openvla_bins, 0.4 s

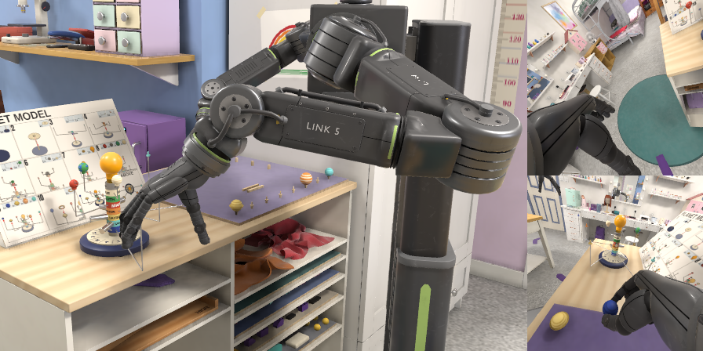R -145 -33 1582, 32 94 -9, -79 21 -58, 10, tips 13 24 104, 13 55 105, 6 38 53, -8 35 47, -18 35 43. L -130 83 832, -2 96 27, 100 1 4, 81, tips 13 10 103, 18 -89 104, 3 -90 105, -11 -90 102, -24 -88 86. Base. Camera 525, 2 -96 -27

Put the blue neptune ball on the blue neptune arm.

117 110 59 128 140 144 0 128 128 128 128 128 128 128 128 128 127 129 128 128 128 128 128 128 128 128 128 128 255 128 128 128 128 128 128 128 128 128 128 128 128 128 128 128 128 128 128
